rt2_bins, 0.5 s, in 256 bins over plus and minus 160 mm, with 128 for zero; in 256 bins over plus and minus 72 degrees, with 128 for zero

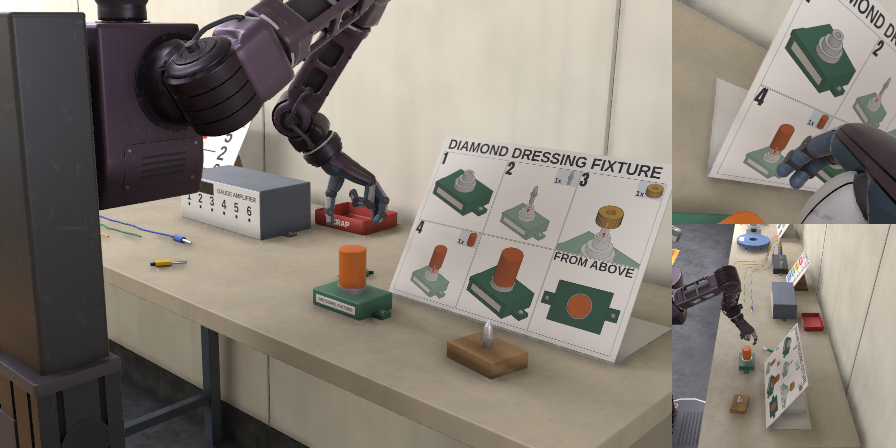R 422 -58 1002, 0 0 -100, 83 -55 0, 63, tips 13 2 105, 20 77 106, 5 77 105, -8 34 56, -18 32 50. Base. Camera -509 -935 1322, 69 68 -25, 70 -71 0

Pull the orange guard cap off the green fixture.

0 127 125 124 128 128 126 55 128 128 128 128 128 128 128 128 128 128 128 128 128 128 128 128 128 128
